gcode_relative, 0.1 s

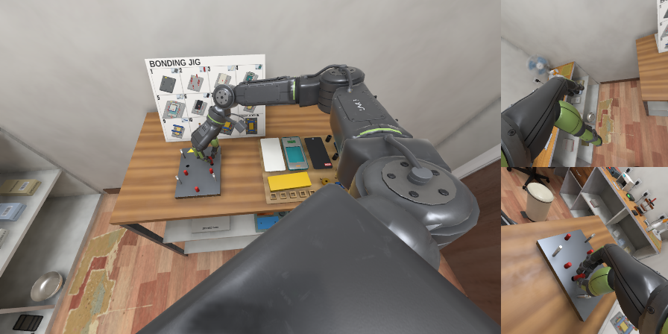R 477 -157 62, 0 -1 -100, 3 100 -1, 3, tips 14 36 124, 24 55 125, 6 55 125, -10 43 56, -22 42 51. L 402 369 478, 0 0 -100, -100 0 0, 96, tips 15 12 123, 21 -106 124, 4 -106 125, -13 -107 122, -28 -104 102. Base. Head -37 56. Camera 79 -41 581, 45 -33 -83, -60 -80 0

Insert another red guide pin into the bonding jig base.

T1 G91 G1 X-0.2 Y0.2 Z-2.0 A0.0 B0.0 C0.0 S0.0
